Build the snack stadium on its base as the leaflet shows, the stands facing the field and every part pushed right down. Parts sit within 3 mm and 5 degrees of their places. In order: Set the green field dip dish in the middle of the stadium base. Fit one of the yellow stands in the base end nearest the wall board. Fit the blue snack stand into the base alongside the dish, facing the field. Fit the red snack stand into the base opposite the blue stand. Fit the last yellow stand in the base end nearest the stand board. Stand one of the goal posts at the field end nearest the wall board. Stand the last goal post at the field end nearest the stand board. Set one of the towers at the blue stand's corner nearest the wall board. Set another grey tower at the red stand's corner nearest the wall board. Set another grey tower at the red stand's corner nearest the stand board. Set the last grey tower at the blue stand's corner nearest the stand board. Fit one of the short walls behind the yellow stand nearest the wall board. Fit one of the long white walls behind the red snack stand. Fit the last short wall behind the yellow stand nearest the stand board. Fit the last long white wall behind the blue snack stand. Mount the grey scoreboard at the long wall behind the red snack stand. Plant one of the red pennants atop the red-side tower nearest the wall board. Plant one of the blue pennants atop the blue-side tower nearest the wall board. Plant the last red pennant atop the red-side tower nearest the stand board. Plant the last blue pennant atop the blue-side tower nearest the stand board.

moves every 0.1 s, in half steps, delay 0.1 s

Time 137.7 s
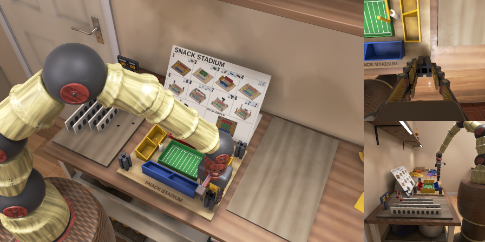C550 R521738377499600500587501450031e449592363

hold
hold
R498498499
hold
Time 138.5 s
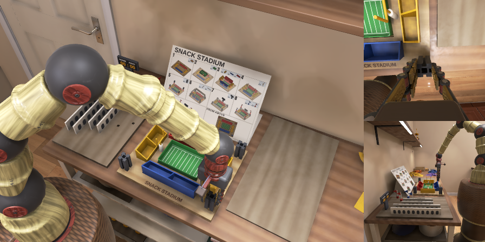C550 R521738377499600500587501450031e450592363

hold
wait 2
R496500499
R496502501
R496506501
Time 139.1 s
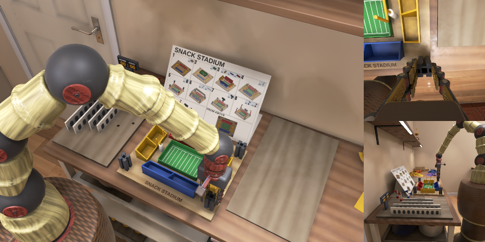C550 R520739377499600500587501450031e450593363

R498506499
R498506499
R498506499
R496508499
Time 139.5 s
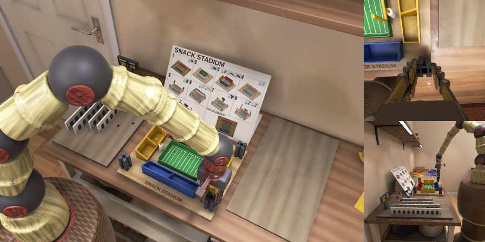C550 R520741377499600500587501450031e451594363

R496508499
R498506499
R498506499
R496506499
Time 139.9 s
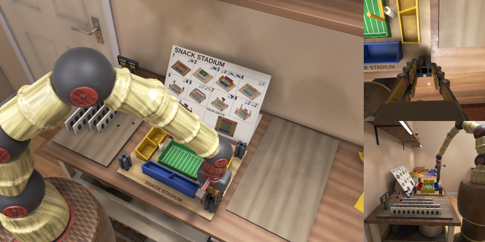C550 R521744377499600500587501450031e453595364

R496506499
R496506499
R498508499
R498508499
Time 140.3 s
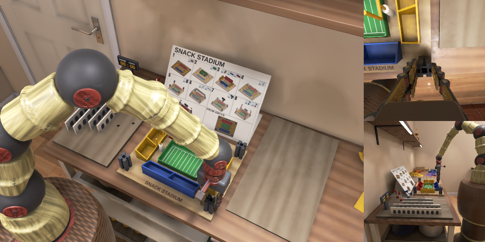C550 R520746377499600500587501450031e454596364

R498496499
hold
hold
hold
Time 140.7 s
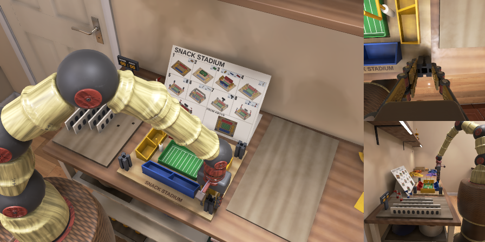C550 R521746377499600500587501450031e454596364

hold
hold
R496496499500500500512
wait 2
R498496499501500498500
hold
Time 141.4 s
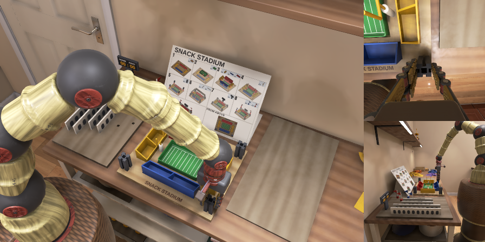C550 R521746377499600500587500450040e454596364

R496498499
hold
R496482499
R498458499
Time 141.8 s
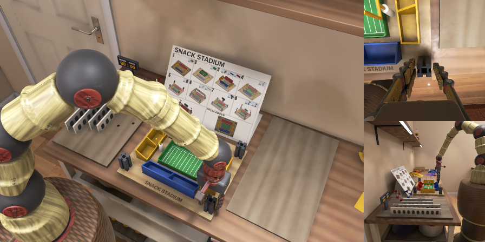C550 R520745377500600500587500450043e453595364

R496430501
R493412504500500500479
R486410512
R473424525
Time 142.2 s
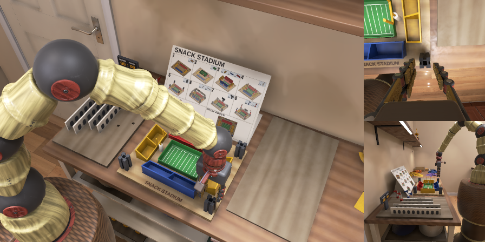C550 R519728378500600500587500450043e443588362

R460440542
R446454561
R433466576
R424476583
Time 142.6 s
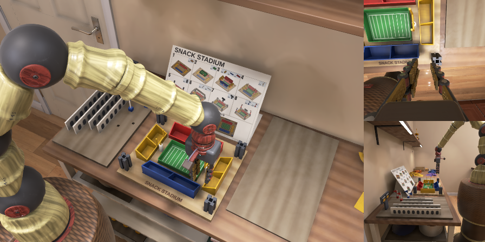C550 R509718391500600500587499450022e432582365

R419486586
R417494587501498502500
R419500588
R419508588
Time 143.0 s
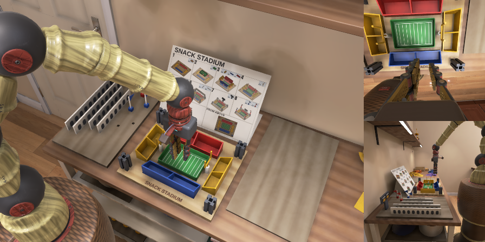C550 R492717410500600499587499451022e423580370

R418512590502498501500
R418518590
R419522588
R419524588
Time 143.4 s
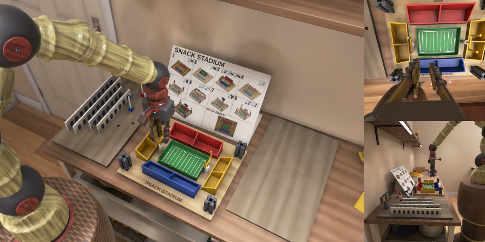C550 R475721430501600498587498452022e419581377

R419526588
R419528588
R419528588503498503500
R418528590
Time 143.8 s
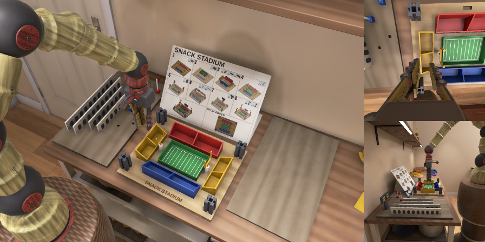C550 R459727450501600499588499452022e417584388

R419530588
R419528588
R421526587
R421524587
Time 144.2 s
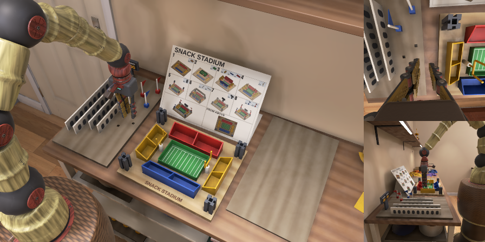C550 R442734469501600499588499452022e413589401

R425520582504498501500
R431518575
R444514560
R459512544
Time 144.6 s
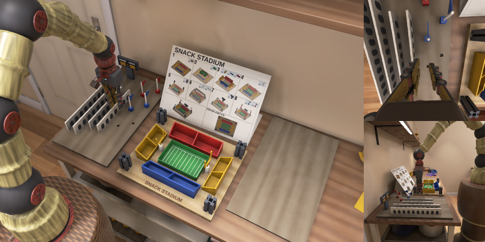C550 R427738486501600499588499453022e408595413

R475508528
R488506513
R497502503
R500498500
